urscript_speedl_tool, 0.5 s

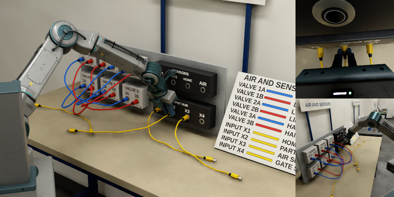R 80 769 1818, 33 86 38, 77 -1 -64, 14. Base. Camera 847, 0 36 93, 100 1 0

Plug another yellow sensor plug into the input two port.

speedl(in_tool([0.000, 0.000, 0.000, 0.00, -0.01, 0.00]), a=5)
rq_move(198)
set_base([0.000, 0.000, 0.000])
